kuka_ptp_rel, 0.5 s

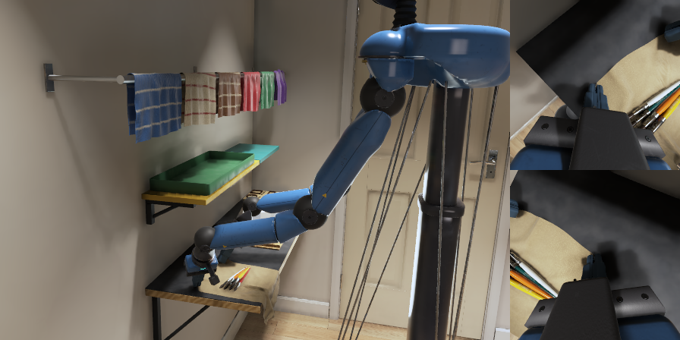R joints -14 15 65 15 -52 -29, 600 -44 781, 43 31 -85, 59 -81 0, 2. L joints 4 22 55 30 -62 -68, 621 154 783, 32 -42 -85, -80 -60 0, 2. Torso joints 737. Base. Camera 106 1441 1468, 24 -95 -22, -97 -25 2

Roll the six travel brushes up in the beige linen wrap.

R: PTP_REL {A1 2.96, A2 1.88, A3 -3.41, A4 4.90, A5 1.79, A6 -7.78}
R: GRIP(0.0)
L: PTP_REL {A1 -0.90, A2 0.32, A3 -1.40, A4 2.05, A5 3.57, A6 1.78}
L: GRIP(0.0)
